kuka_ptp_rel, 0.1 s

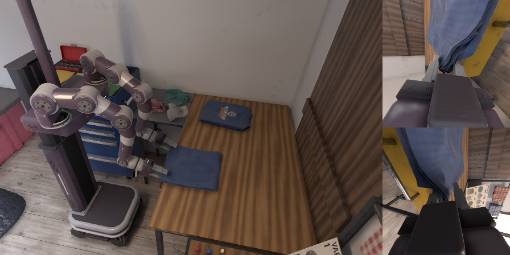R joints -16 92 23 78 11 -81 -87, 517 -103 835, 92 7 -38, 38 3 93, 36. L joints -15 102 2 91 10 -83 -87, 519 107 835, 92 -6 -38, -38 3 -93, 36. Torso joints 874. Base. Camera 793 -916 1865, -13 76 -64, 98 19 3

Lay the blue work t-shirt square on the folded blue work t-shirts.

R: PTP_REL {A1 0.01, A2 0.12, A3 -0.13, A4 -0.22, A5 0.00, A6 0.22, A7 -0.04}
L: PTP_REL {A1 0.03, A2 0.14, A3 -0.01, A4 -0.19, A5 -0.05, A6 -0.16, A7 0.07}
L: GRIP(33.1)
